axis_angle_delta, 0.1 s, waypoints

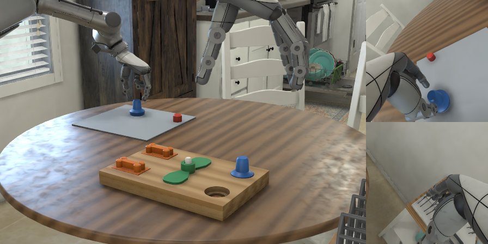R 562 -410 329, -1 0 -100, 87 -50 -1, 104, tips 9 -10 133, 25 112 135, 7 113 135, -11 113 131. L 671 532 67, -1 0 -100, -78 62 0, 21, tips 14 -24 134, 17 -76 135, 6 -47 80, -11 -43 71. Base. Camera 242 -993 470, 34 89 -30, 93 -36 -1

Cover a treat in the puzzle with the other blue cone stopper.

right position: 0.0 0.0 0.0; rotation: -0.51 -0.30 0.81 0.7; thumb: 0.0 0.0 0.0
left position: 0.0 0.0 -1.3; rotation: 1.00 -0.03 -0.01 0.3; gripper: 1.7; thumb: 0.1 -0.2 0.0; index: -0.1 0.3 0.0; middle: 0.0 0.0 0.0; ring: 0.0 0.0 0.0
base: 0.0 0.0 0.0
